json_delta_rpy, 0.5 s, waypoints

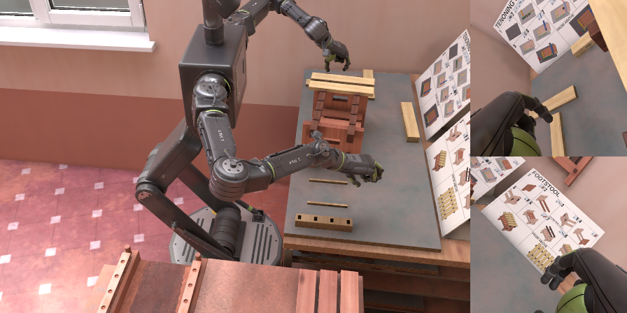R 518 -260 939, 33 10 -94, 90 27 34, 35, tips 15 22 124, 24 72 125, 7 72 125, -10 40 66, -22 39 59. L 421 359 960, -8 23 -97, -95 -30 0, 31, tips 14 -18 124, 21 -83 125, 6 -45 63, -10 -43 56, -21 -41 51. Base. Camera 344 -1376 1972, -15 74 -65, 99 16 -4

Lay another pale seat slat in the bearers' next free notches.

{"right": {"position": {"x": -0.1, "y": -0.3, "z": 0.5}, "rotation": {"roll": 0.1, "pitch": 0.0, "yaw": 0.0}, "thumb": {"thumb_x": 0.2, "thumb_y": 0.1, "thumb_z": 0.0}, "index": {"index_x": -0.1, "index_y": 0.4, "index_z": 0.0}, "ring": {"ring_x": 0.0, "ring_y": 0.0, "ring_z": -0.4}, "little": {"little_x": 0.4, "little_y": 0.0, "little_z": -0.5}}, "left": {"position": {"x": 1.6, "y": 61.1, "z": -57.3}, "rotation": {"roll": -0.3, "pitch": 0.2, "yaw": 34.2}, "thumb": {"thumb_x": -0.3, "thumb_y": -0.5, "thumb_z": 0.0}, "index": {"index_x": 0.0, "index_y": -0.1, "index_z": 0.0}, "middle": {"middle_x": 0.0, "middle_y": 0.8, "middle_z": -0.2}, "ring": {"ring_x": -0.4, "ring_y": 0.5, "ring_z": -0.5}, "little": {"little_x": 0.1, "little_y": 0.6, "little_z": 0.1}}, "base": {"forward": -0.1, "left": 0.0, "turn_left": 0.0}}
